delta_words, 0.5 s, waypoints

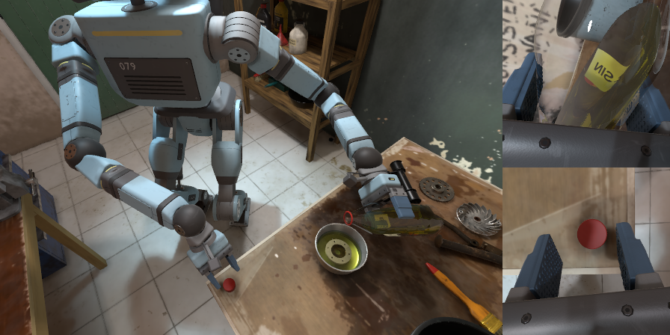R -111 648 220, 40 80 -45, -74 0 -67, 52. L 306 543 301, 8 17 -98, -32 94 14, 74. Camera 1485, -5 74 67, 100 6 0

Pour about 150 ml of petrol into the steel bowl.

R right 33 up 82 away 31 tipnear 11 ccw 9 tipright 12 open 38 L right 16 down 10 away 6 tipaway 1 ccw 1 tipright 1 close 3
